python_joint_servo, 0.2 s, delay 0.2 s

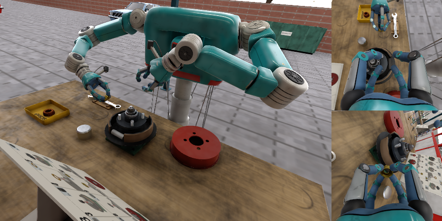R joints 21 69 -39 108 125 -47 -2, 384 -227 128, 9 86 -50, 97 4 23, 22, tips 0 -18 122, 18 0 122, 0 18 122, -17 0 122. L joints 63 36 -53 112 -93 62 -61, 373 -34 243, -7 -71 -70, -75 -42 51, 36, tips 0 27 122, 23 0 121, 0 -23 121, -23 0 121. Torso joints 491. Base. Camera 872 271 488, -78 -33 -53, -44 89 9
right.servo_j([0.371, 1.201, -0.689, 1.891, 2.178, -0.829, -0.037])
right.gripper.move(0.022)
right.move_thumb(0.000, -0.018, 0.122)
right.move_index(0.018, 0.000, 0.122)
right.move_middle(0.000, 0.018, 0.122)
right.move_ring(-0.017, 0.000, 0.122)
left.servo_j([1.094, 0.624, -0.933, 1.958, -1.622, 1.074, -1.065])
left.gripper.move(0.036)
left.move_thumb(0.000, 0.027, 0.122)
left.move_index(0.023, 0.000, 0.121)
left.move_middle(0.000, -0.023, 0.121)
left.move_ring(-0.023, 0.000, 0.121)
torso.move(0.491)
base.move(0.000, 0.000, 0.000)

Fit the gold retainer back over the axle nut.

right.servo_j([0.233, 1.105, -0.541, 1.801, 2.455, -0.932, -0.189])
right.gripper.move(0.008)
right.move_thumb(0.000, -0.008, 0.117)
right.move_index(0.003, 0.000, 0.115)
right.move_middle(0.000, 0.002, 0.115)
right.move_ring(-0.003, 0.000, 0.115)
left.servo_j([0.990, 0.479, -0.941, 1.843, -1.664, 0.890, -1.189])
left.gripper.move(0.046)
left.move_thumb(0.000, 0.030, 0.123)
left.move_index(0.030, 0.000, 0.123)
left.move_middle(0.000, -0.030, 0.123)
left.move_ring(-0.030, 0.000, 0.123)
